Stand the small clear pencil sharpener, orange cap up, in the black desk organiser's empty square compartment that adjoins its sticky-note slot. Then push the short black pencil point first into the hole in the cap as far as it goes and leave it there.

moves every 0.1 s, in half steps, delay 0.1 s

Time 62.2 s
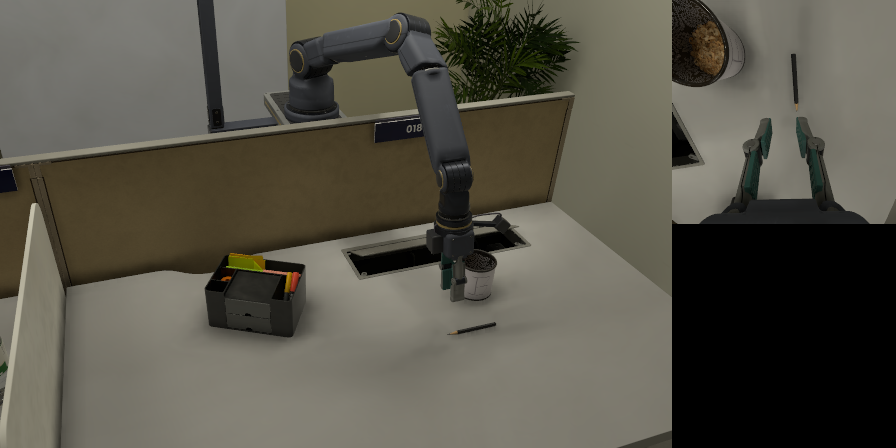C532 R563684485503600492526492404032e539586547

R570532491492496525500
R546528494491496521500
R526522495493498515500
R511518498496498507500
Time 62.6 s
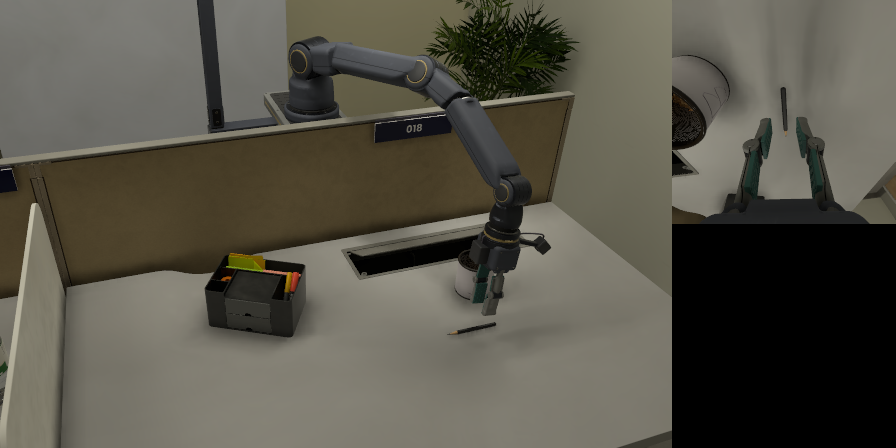C532 R575690483486598487530491405032e547604550

R504510499
R502502498500500500500
hold
hold
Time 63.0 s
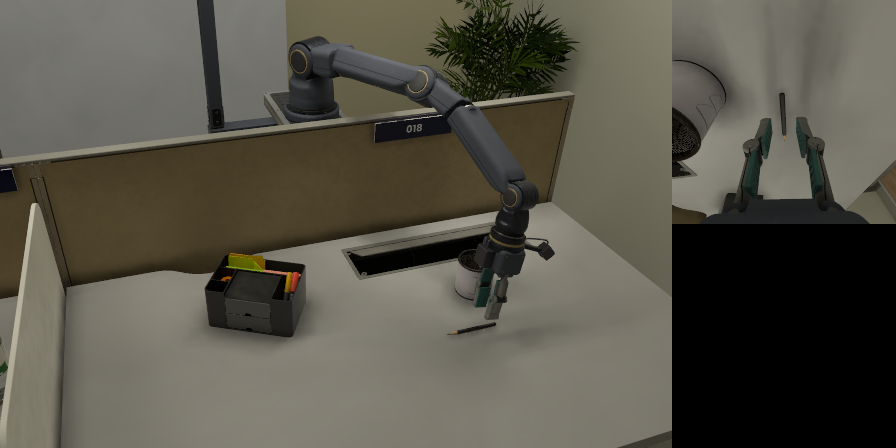C532 R575691483485598486531491405032e547607550

hold
hold
hold
hold
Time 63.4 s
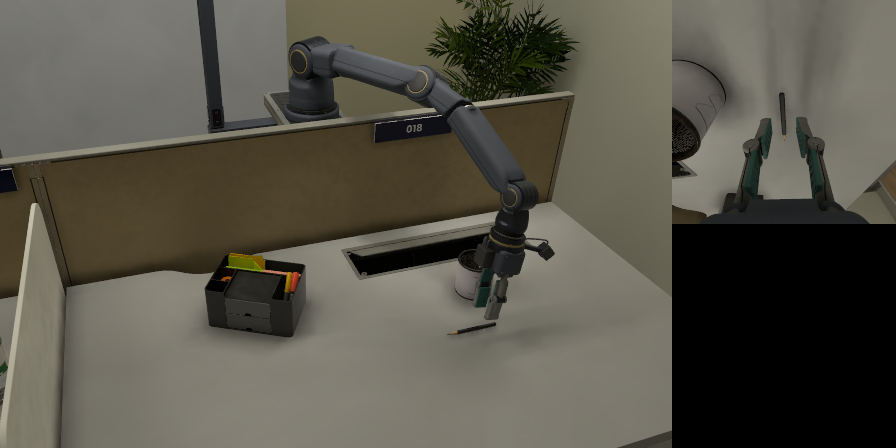C532 R575691483486598487531491405032e547607550

hold
hold
hold
hold
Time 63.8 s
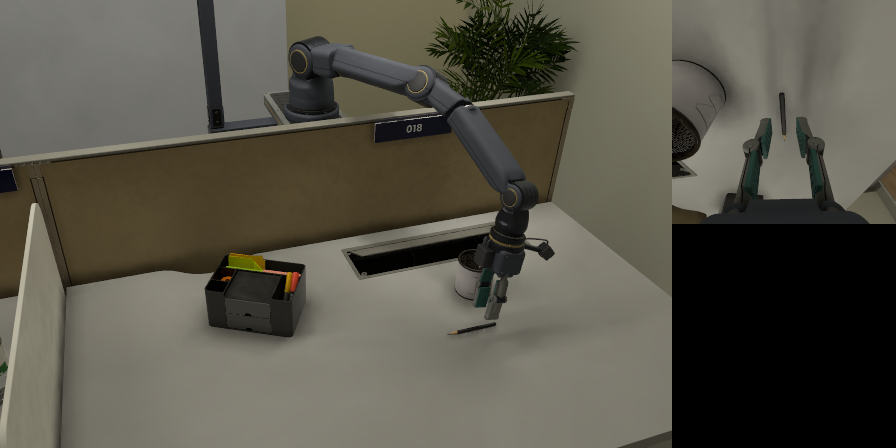C532 R575691483486598487531491405032e547607550

hold
hold
hold
hold
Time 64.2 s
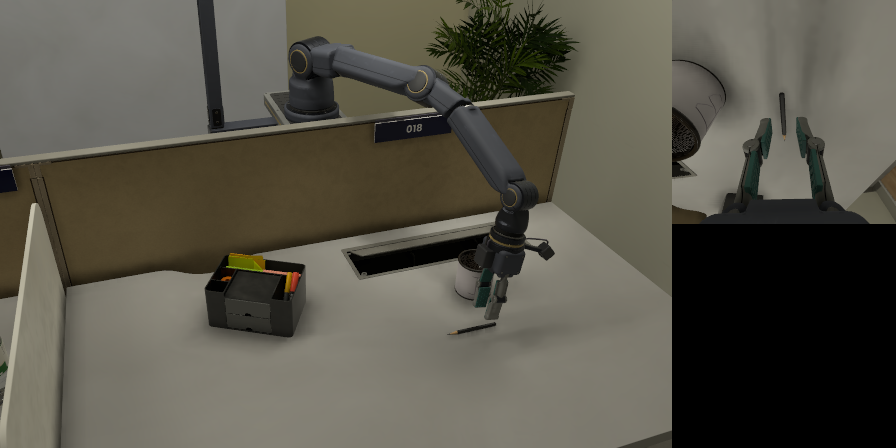C532 R575691483486598487531491405032e547607550

hold
hold
hold
hold
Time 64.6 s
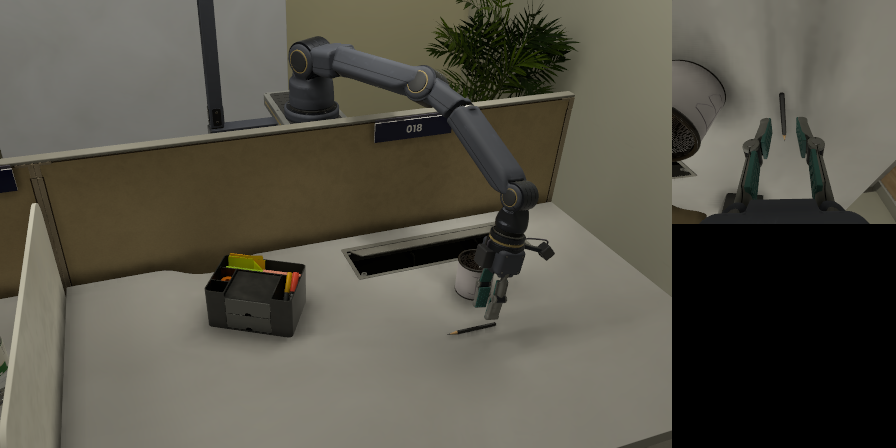C532 R575691483486598487531491405032e547607550

hold
hold
R500514498
R498530498
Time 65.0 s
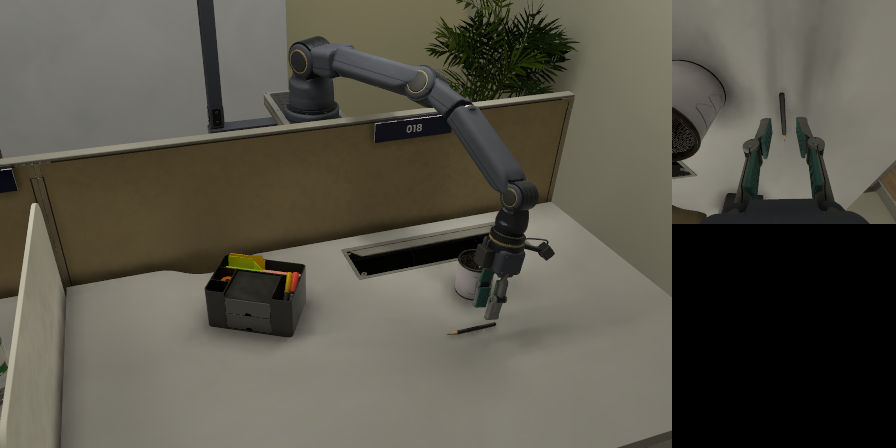C532 R575692483486598486531491405032e546608549

R497536497
R498532498
R498524498
R498516500
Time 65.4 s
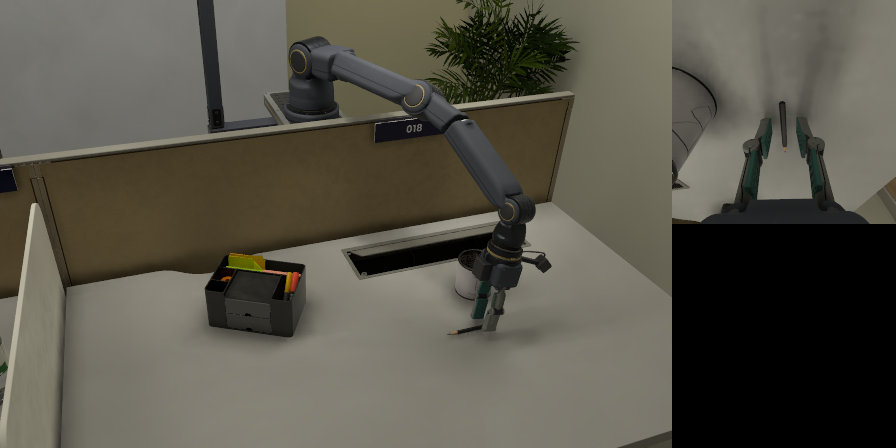C532 R574699483486598487531492405032e545614548

R500508500
hold
hold
hold
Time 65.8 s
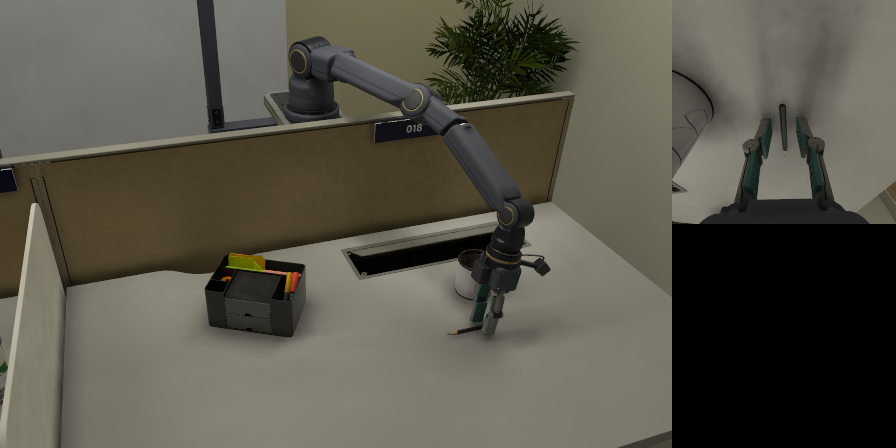C532 R574700483486598487531492405032e545615548

hold
hold
hold
hold
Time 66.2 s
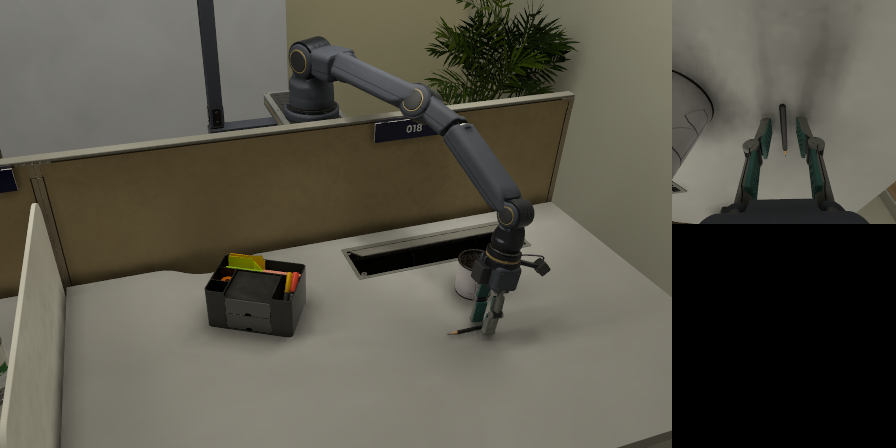C532 R574700483486598487531492405032e545615548

hold
hold
hold
hold
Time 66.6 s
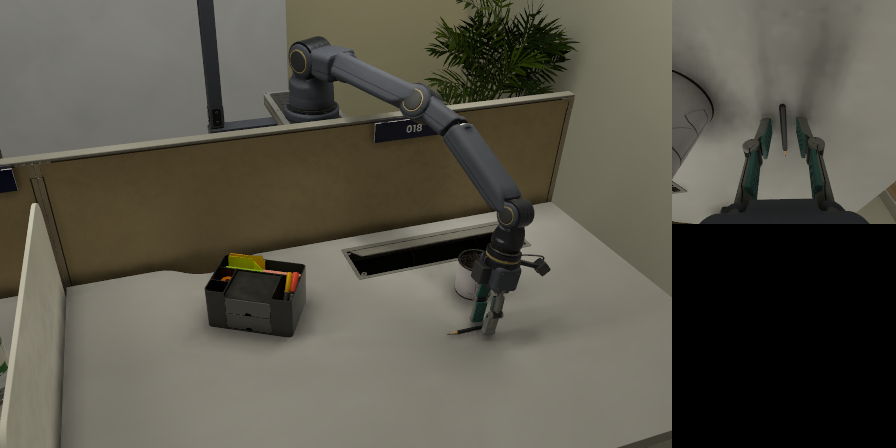C532 R574700483486598487531492405032e545615548

hold
hold
hold
hold
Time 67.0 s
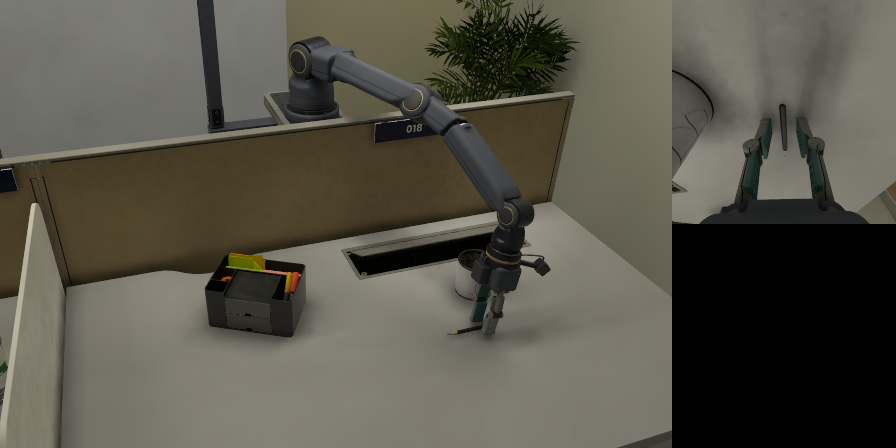C532 R574700483486598487531492405032e545615548

hold
hold
hold
hold
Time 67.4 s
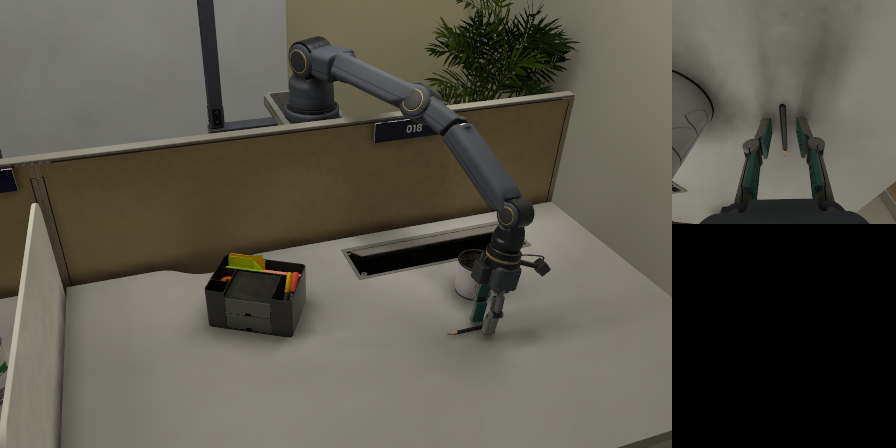C532 R574700483486598487531492405032e545615548

hold
hold
hold
hold
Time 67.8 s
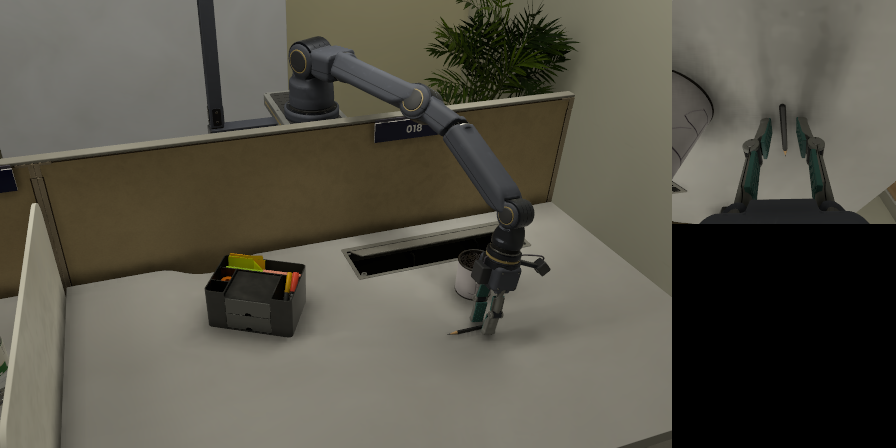C532 R574700483486598487531492405032e545615548

hold
hold
hold
hold
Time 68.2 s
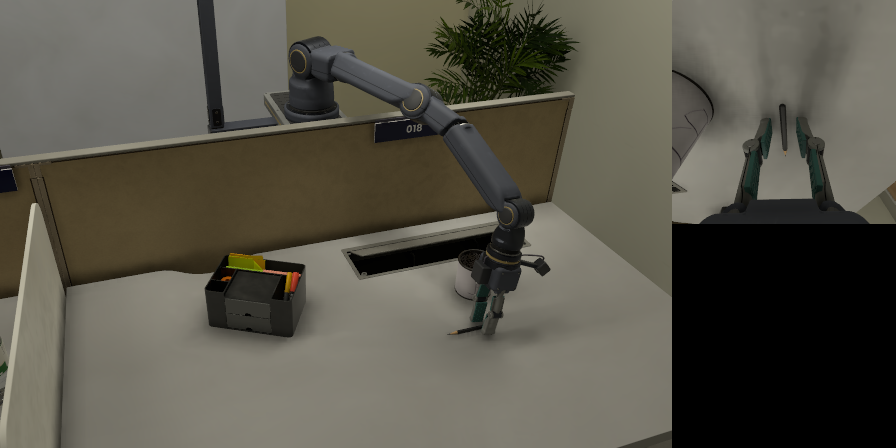C532 R574700483486598487531492405032e545615548

R500502500500500500475
hold
hold
hold
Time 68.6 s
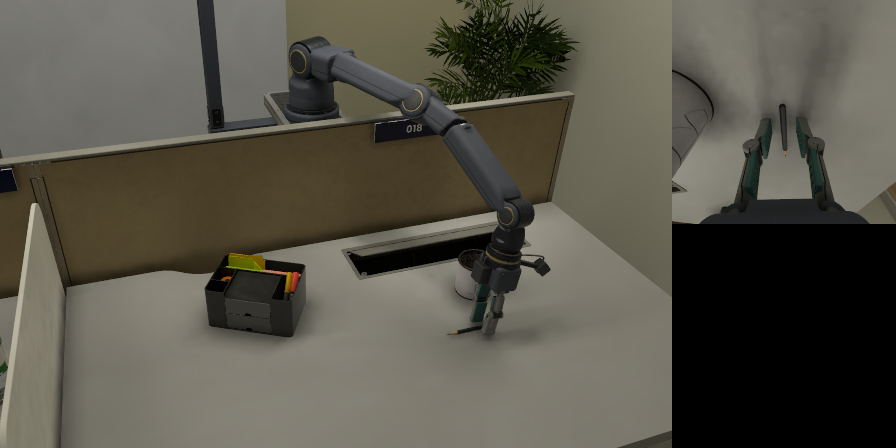C532 R574700483486598487531492405032e545615548

hold
hold
hold
hold
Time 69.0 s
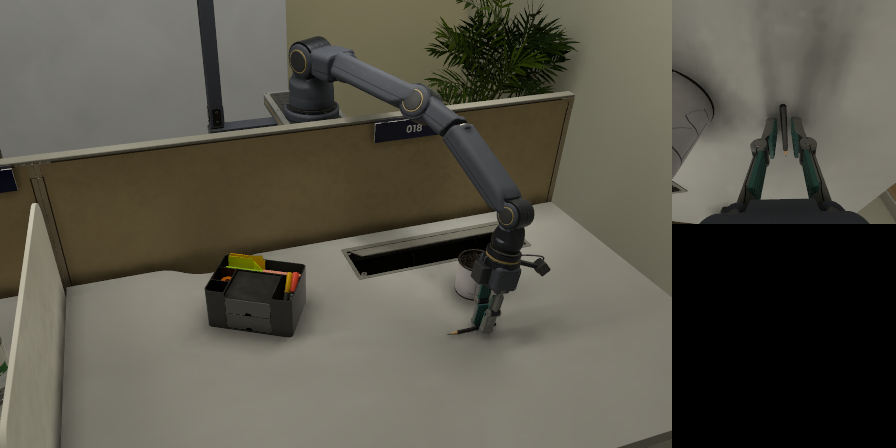C532 R574700483486598487531492405009e545615548

hold
hold
R500494500
R500478500500500500497
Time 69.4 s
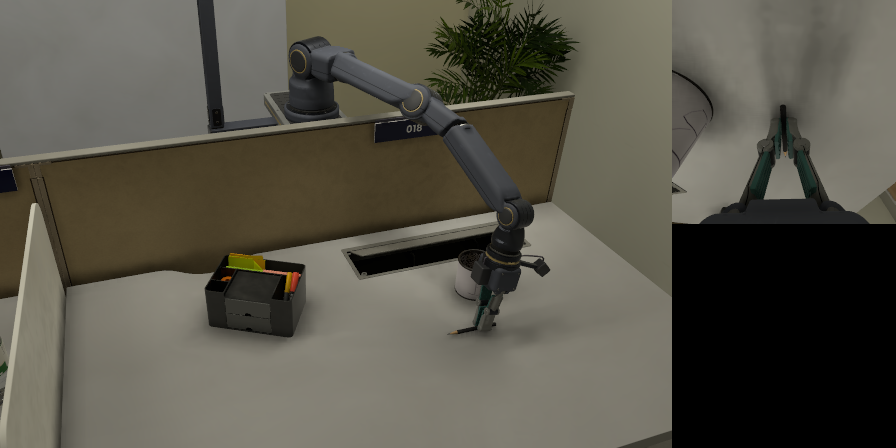C532 R574700483486598487531492405006e545615548

R496458501
R483436502
R472422504502498500500
R464422506505492505500
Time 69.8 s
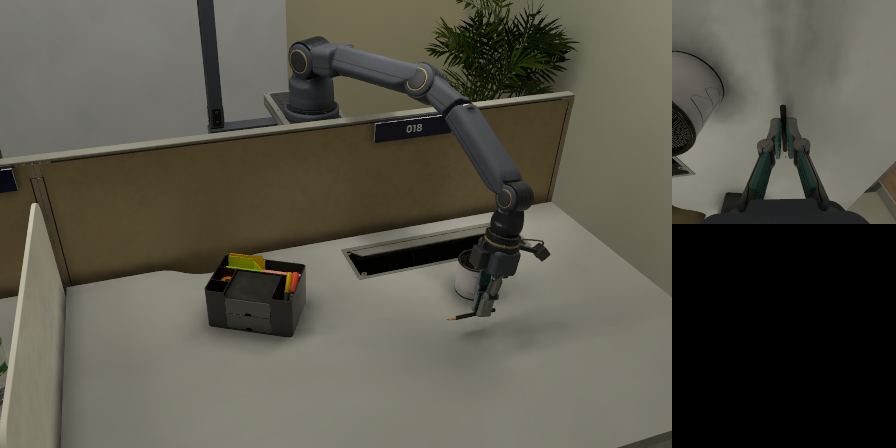C532 R571687483486598487531492405006e546600550

R462434506510486508500
R464452506517482514500
R468464505521478517500
R468468505523474517500
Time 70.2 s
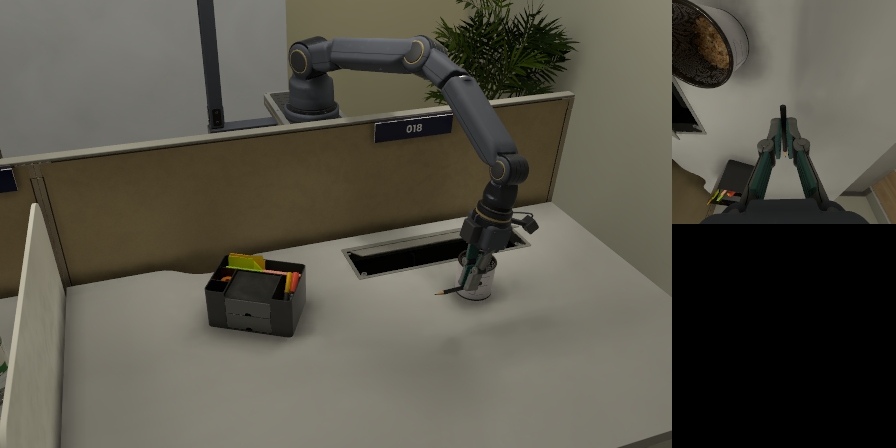C532 R563675484478598495544506410006e544593549

R466470507523474517500
R464470506521474515500
R464470506521476515500
R462470506523476517500
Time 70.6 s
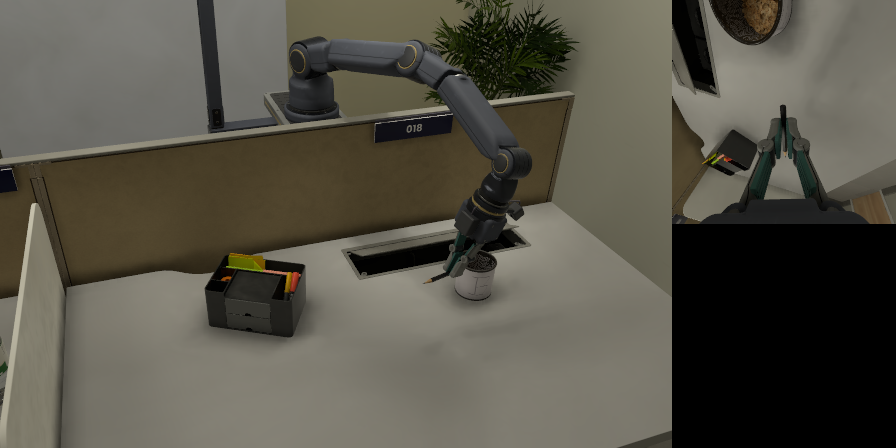C532 R555667486465594507560528425006e541594546

R460474506523474517500
R459474508521474517500
R458474507521476517500
R456474507521476517500
